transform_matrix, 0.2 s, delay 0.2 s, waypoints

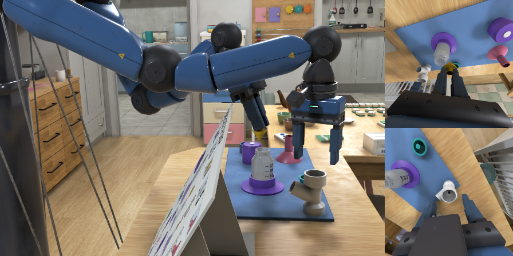R 714 -164 956, 0 0 -100, 93 -36 0, 64. L 590 -13 981, 38 -12 -92, 33 94 1, 16. Base. Camera 654 -1063 1255, -21 94 -26, 98 21 -3
right matrix: 0.363 0.932 -0.002 0.714 0.932 -0.363 0.000 -0.164 -0.001 -0.002 -1.000 0.956; gripper: 0.064
left matrix: -0.865 0.330 0.377 0.590 0.306 0.944 -0.125 -0.013 -0.397 0.007 -0.918 0.981; gripper: 0.016
base: 0.000 0.000 0.000

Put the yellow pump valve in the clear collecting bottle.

right matrix: 0.365 0.931 0.003 0.714 0.931 -0.365 -0.001 -0.163 0.000 0.003 -1.000 0.956
left matrix: -0.853 0.359 0.379 0.599 0.328 0.933 -0.147 -0.044 -0.407 -0.001 -0.914 0.975; gripper: 0.010
base: -0.001 0.000 0.000
